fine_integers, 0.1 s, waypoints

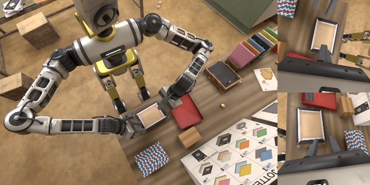R 438 -23 81, 20 64 -74, 91 16 37, 38. L 392 111 103, 5 -50 -87, -99 -10 0, 0. Base. Camera 551 -19 806, -38 8 -92, 40 91 -8
43770,-2339,8056,-16228,-21946,-9874,3800,39197,11104,10269,20324,-18389,5440,0,0,0,0

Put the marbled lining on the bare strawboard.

45054,-4530,8252,-15385,-22588,-11869,3800,39198,11117,10305,20369,-18421,5352,0,22,-15,-1
